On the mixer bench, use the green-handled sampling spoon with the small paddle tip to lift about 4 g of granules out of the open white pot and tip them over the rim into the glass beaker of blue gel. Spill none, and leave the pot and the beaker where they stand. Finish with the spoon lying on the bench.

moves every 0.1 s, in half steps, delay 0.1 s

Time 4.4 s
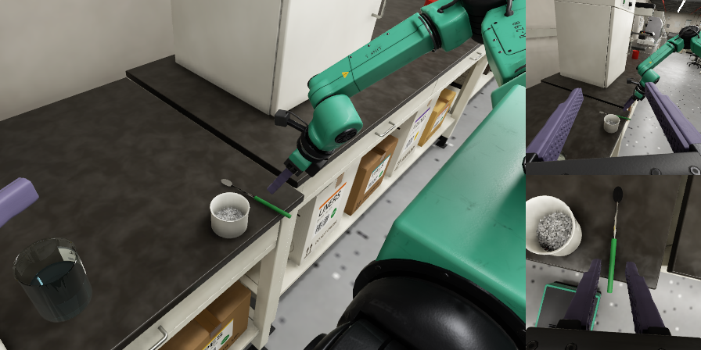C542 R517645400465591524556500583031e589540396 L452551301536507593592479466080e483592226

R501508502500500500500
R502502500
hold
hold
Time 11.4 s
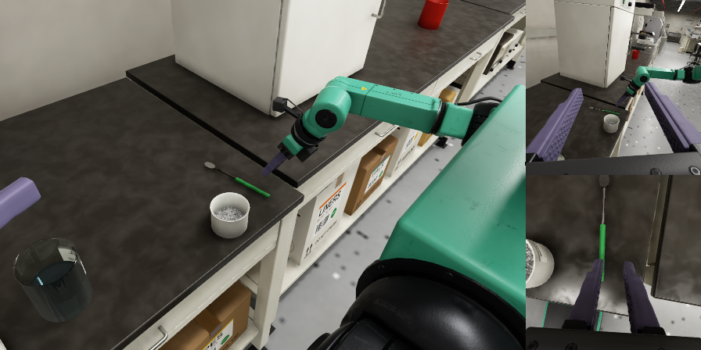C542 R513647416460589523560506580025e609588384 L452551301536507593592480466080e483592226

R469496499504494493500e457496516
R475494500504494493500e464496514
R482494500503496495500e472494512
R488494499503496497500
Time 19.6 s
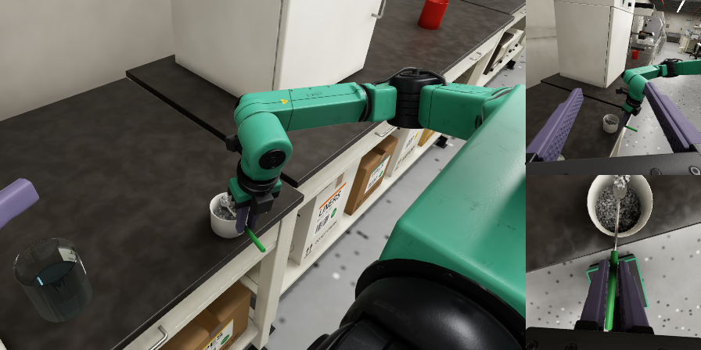C542 R502644368491598516590501544012e572580391 L452551301536507593592480466080e483592226

R509502488511500505500
R512502484515500506500
R513506481520500509500
R511508480524500512500
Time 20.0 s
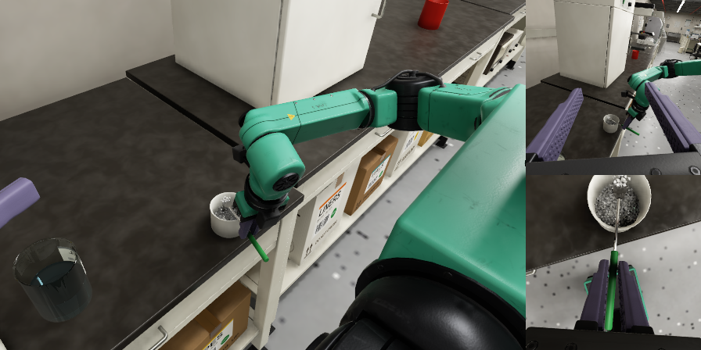C542 R504645365487596526590500544012e571581391 L452551301536507593592480466080e483592226

R510508484524500518500
R509508490521500522500
R505504495514500518500
R502500499508500510500
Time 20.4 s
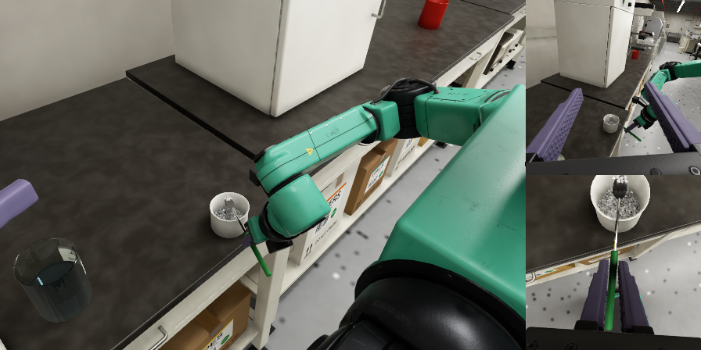C542 R505647362473587542589506545012e571583389 L452551301536507593592480466080e483592226

R502498500510502492500e468494494
R502496500511502480500e443484488
R502492500508502483500
R502488499502502492500e481482502
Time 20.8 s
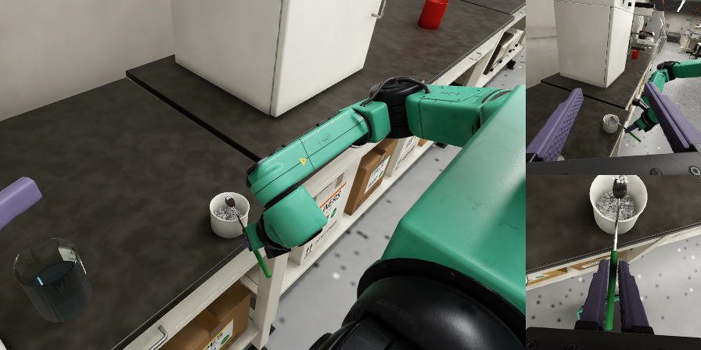C542 R505646362481585548590495544012e563581387 L452551301536507593592479466080e483592226

R504486499495500503500e500478510
R506488501491498510500e515480514
hold
hold
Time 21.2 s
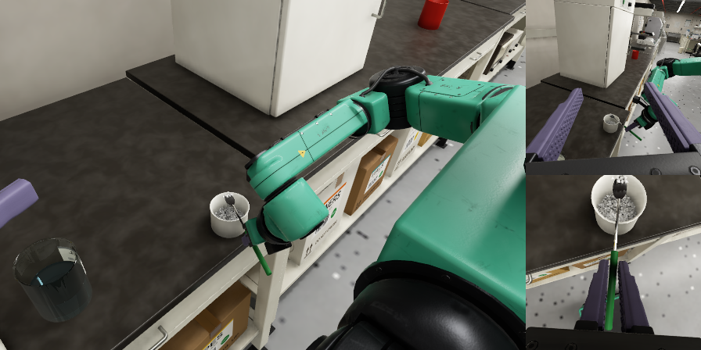C542 R505644362478586545590500544012e564578389 L452551301536507593592480466080e483592226

R500498498
R499498498
hold
hold
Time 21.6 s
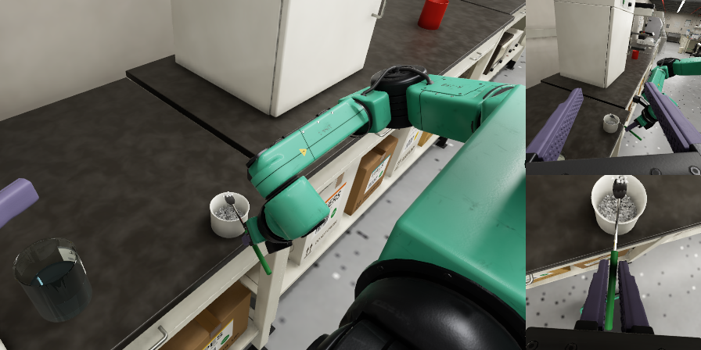C542 R505644362478586545590500544012e565578390 L452551301536507593592479466080e483592226

R502496499
R500494498500498502500
R495492495500496500500
R488488489500494500500
